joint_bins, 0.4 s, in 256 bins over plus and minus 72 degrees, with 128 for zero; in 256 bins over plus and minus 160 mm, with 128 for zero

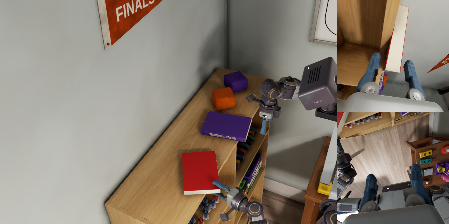R joints 159 -8 30 55 -18 -104 48, 367 -30 198, 0 0 -100, 0 -100 0, 72. L joints 105 72 56 132 -27 45 -13, 474 212 14, 98 -22 0, 0 0 100, 50. Torso joints 684. Base. Camera 70 1048 1189, 45 -63 -63, -85 -51 -10

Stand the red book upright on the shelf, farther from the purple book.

128 128 128 128 128 128 128 255 128 128 128 128 128 128 128 2 128 128 128 128
